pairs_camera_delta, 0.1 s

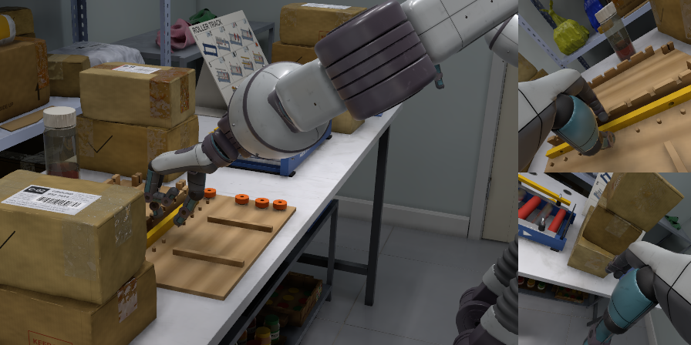R 434 -260 2068, -3 94 34, -80 -23 55, 119, tips 21 -14 152, 30 130 154, 6 130 155. L -173 78 1427, -22 90 39, 95 29 -13, 9, tips 21 -36 153, 23 -78 155, 9 -54 92. Base. Camera 617, 3 -94 -34

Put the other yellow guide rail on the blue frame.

R: position x=+0 y=+0 z=+0 thumb thumb_x=+0 thumb_y=+0 thumb_z=+0 index index_x=+0 index_y=+0 index_z=+0 middle middle_x=+0 middle_y=+0 middle_z=+0 | L: position x=+0 y=+7 z=+3 rotation rx=+0.3 ry=+0.0 rz=+0.1 grip=+1 thumb thumb_x=+0 thumb_y=+0 thumb_z=+0 index index_x=+0 index_y=-2 index_z=+0 middle middle_x=+0 middle_y=-1 middle_z=+0 | base forward=+0 left=+0 turn_left=+0.0
